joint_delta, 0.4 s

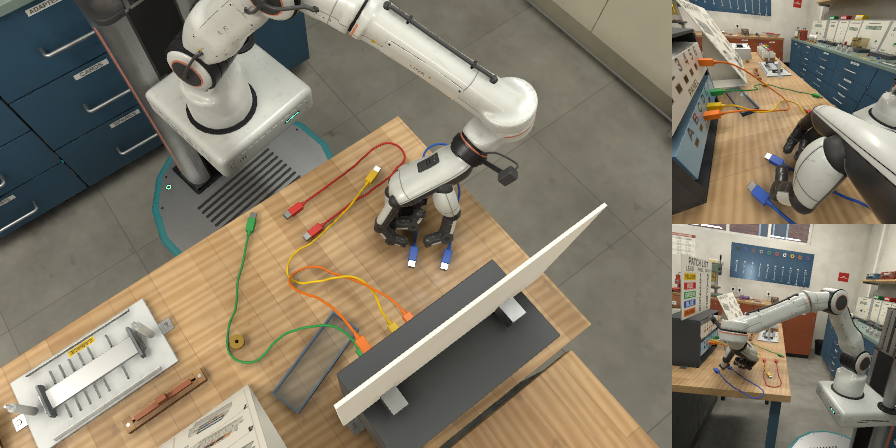R joints -19 33 79 -77 116 133, 655 3 18, 35 -36 -86, -72 -69 0, 12, tips 24 43 154, 25 90 157, 9 62 105, -14 57 94, -30 55 85. Torso joints 372. Base. Camera 839 -335 955, -31 26 -91, 71 70 -4

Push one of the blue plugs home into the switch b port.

R509514509520465526492t500506500i501495500m500500499r500500500l500500500 B500500500
